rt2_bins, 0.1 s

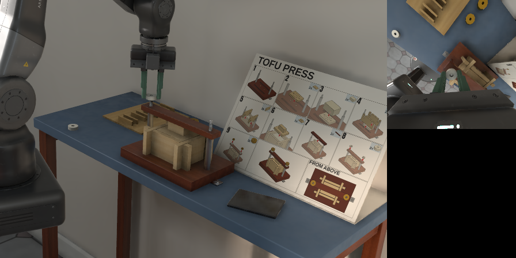R 452 79 163, 0 0 -100, 91 -41 0, 26. Camera -157 -1283 698, 44 81 -39, 89 -45 7

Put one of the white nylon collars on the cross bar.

0 128 128 124 128 128 128 252
